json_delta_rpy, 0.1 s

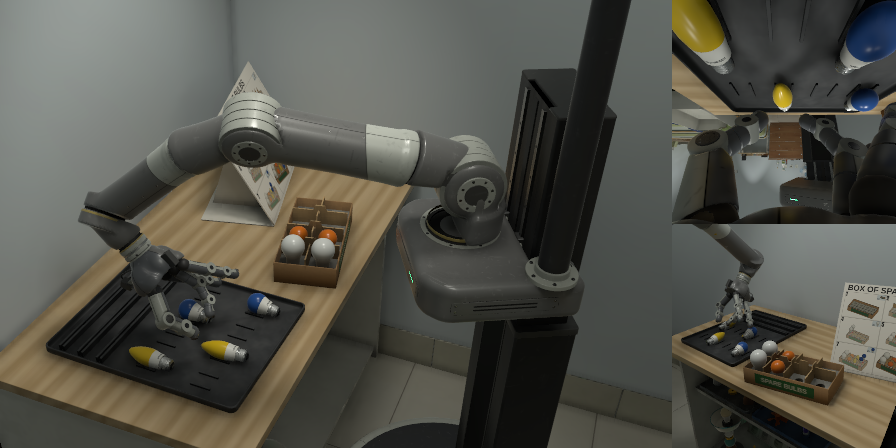R 555 -62 90, -60 30 -75, -49 -87 4, 40, tips 0 -33 175, 30 125 157, 0 31 178, -30 124 158. Base. Camera 455 1196 1160, -11 -82 -56, -99 12 3

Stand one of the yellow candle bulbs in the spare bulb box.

{"arm": {"position": {"x": -1.2, "y": 1.5, "z": -4.5}, "rotation": {"roll": 0.0, "pitch": 0.0, "yaw": 1.0}}}
